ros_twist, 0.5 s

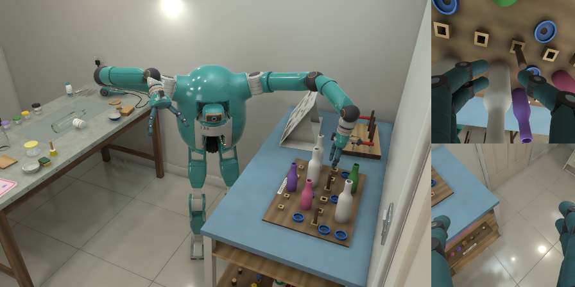R 534 -202 347, 71 27 -65, 35 -94 0, 126, tips 0 -75 146, 12 74 147, -12 74 147. L 542 492 152, -4 -11 -99, 94 -35 0, 34, tips 0 26 146, 12 -25 147, -12 -25 146. Base. Camera 1822 -97 1037, -86 5 -51, 7 100 -1

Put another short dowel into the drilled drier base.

right_twist: {linear: {x: 0.000, y: 0.000, z: 0.000}, angular: {x: 0.00, y: 0.00, z: 0.00}}
right_gripper: {position: 0.126}
right_thumb: {thumb_x: 0.000, thumb_y: 0.000, thumb_z: 0.000}
right_index: {index_x: 0.000, index_y: 0.000, index_z: 0.000}
right_middle: {middle_x: 0.000, middle_y: 0.000, middle_z: 0.000}
left_twist: {linear: {x: 0.000, y: 0.000, z: 0.000}, angular: {x: 0.00, y: 0.00, z: 0.00}}
left_gripper: {position: 0.034}
left_thumb: {thumb_x: 0.000, thumb_y: 0.000, thumb_z: 0.000}
left_index: {index_x: 0.000, index_y: 0.000, index_z: 0.000}
left_middle: {middle_x: 0.000, middle_y: 0.000, middle_z: 0.000}
cmd_vel: {linear: {x: 0.077, y: -0.040}, angular: {z: 0.000}}
